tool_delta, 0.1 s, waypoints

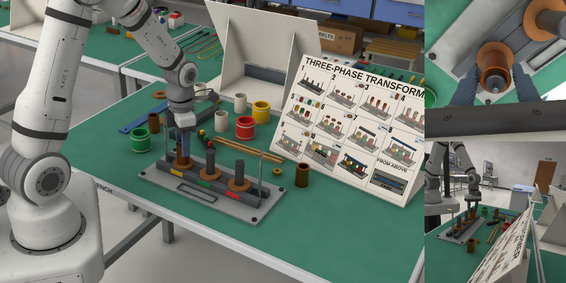R -82 731 1157, 0 100 0, 33 0 -94, 44. Base. Camera 1620, 0 52 85, 100 0 0

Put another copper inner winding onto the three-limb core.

R501500467500500500500
